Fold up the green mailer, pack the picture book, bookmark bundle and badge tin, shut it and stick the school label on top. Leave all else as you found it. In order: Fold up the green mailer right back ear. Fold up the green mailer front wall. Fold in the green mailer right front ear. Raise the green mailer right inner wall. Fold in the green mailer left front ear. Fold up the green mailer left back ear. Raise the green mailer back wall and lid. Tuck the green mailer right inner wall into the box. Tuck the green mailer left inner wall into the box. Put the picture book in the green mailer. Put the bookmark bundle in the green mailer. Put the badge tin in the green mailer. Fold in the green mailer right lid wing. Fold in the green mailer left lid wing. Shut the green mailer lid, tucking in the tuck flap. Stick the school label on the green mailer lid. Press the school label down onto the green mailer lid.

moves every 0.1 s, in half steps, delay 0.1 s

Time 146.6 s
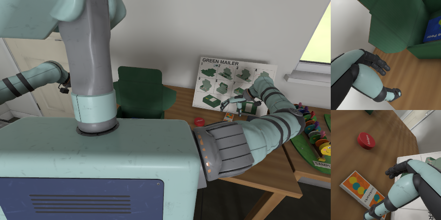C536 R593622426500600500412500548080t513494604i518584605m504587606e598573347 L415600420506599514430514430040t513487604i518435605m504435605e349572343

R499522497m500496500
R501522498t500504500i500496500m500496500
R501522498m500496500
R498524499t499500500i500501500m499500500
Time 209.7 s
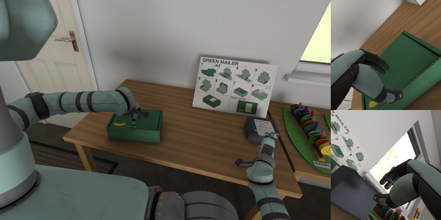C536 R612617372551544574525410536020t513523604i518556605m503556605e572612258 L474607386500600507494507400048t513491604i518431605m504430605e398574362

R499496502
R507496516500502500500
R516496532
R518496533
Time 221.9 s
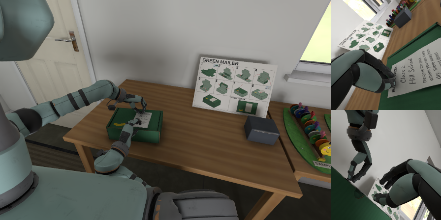C536 R475610379536543583518410540020t513523605i518556606m503556605e518632298 L476613412530595509410531470002t513467604i518453606m504453605e386587356

R499500502
hold
Lt495518502
hold
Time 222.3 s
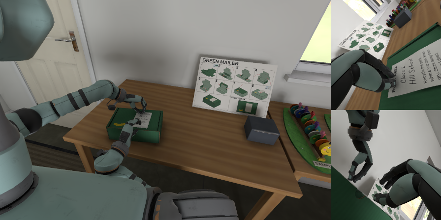C536 R475610379536543583518410540020t513523605i518556606m503556605e518632298 L476613412530595509410531470002t513467605i518453606m504453605e386587356

R507492495t500496500i500503500m500503500 L497506501
R522480490 L497494501
R532474484t500495500i500504500m500505500 L496488486
R536472481t500495500i500505500m500505500 L496490459
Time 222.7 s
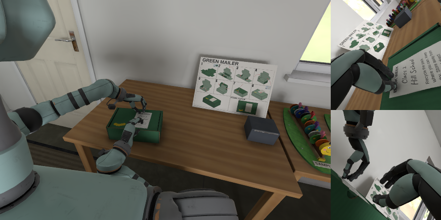C536 R478607378536544583518410540026t512520605i518558606m503558605e520632297 L476612412529595509410531470010t511475606i518453606m504453605e386586357

R534470480 L496496451t499506500
R534470480t500494500i500506500m500506500 L497504468t501500500
R536472481t500497500i500503500m500503500e530496496 L498512487t502496500
R538474482t500493500i500506500m500506500e530496496 L500518496t504494500
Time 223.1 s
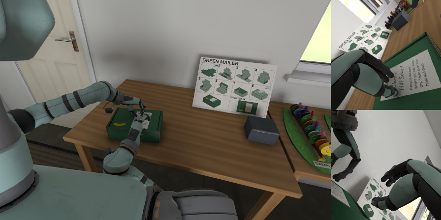C536 R486601374536544583517410540037t512515605i518564606m503564605e526632295 L475612405529595510410531470015t507481606i518453606m504453605e381587355

R537474484t500497500i500503500m500503500e526498494 L503520499t506493500
R536474486t500492500i500507500m500507500e525498493 Lt507492499
R529482489e518498497 L507512500t508492499
R516492496 L507498500t508495499
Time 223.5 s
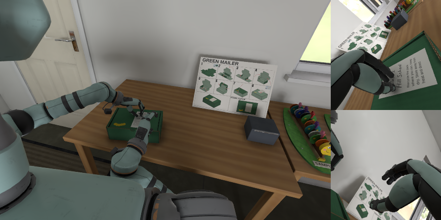C536 R493596370536543583517410540049t512509605i518570606m503570605e532632293 L474613404529595510409530470006t509471605i518453606m504453605e381587355

L503486486t507498500
L499484458t504499500
R497494494500500500500 L496492451t499500500
R499496495 L497502473t497500500
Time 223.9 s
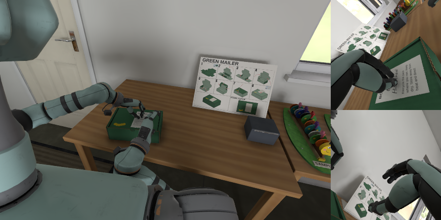C536 R495596370536544583518410540055t512505605i518572606m503573605e534632293 L475612399529595510410531470003t516468604i518453606m504453605e378587355

L500510491
L501518498
L501514498
L499508497t499501501
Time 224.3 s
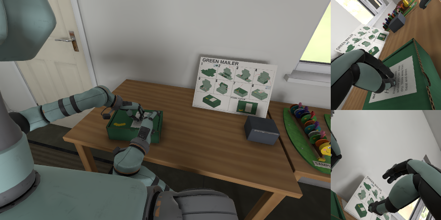C536 R494596370536544582518410540055t512505605i518572606m503573605e534632293 L475614397530595510410531470001t514467604i518453606m504453605e377589353

L501500498t499503501
L503488499
L501482487t499505501
L498484460t499502501
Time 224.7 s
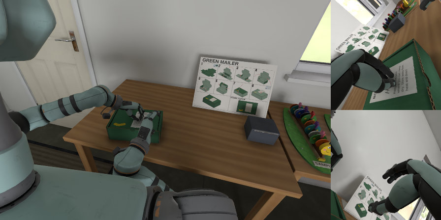C536 R495596370536544582518410540055t512505605i518572606m503573605e534632293 L475613397529595509410531470003t513468604i518453606m504453605e377589354

L496492454
L497502473t500499500
L500512491
L501518498
